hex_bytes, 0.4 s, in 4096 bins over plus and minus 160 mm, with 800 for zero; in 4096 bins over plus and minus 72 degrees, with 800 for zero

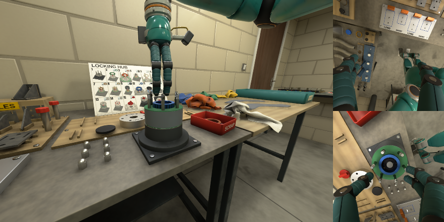R -19 15 297, 0 100 0, 17 0 -99, 69, tips 0 -42 146, 12 46 146, -12 42 146. L -460 -245 -172, 0 100 0, 77 0 64, 126, tips 0 75 145, 12 -74 147, -12 -74 147. Base. Head -40 15. Camera 1018, 0 26 97, 100 0 0

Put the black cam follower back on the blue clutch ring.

4D56BD72D8007FA7D37818007E38008007D08008007EC800800800800800800800000800800800800800800800800800800800800800800
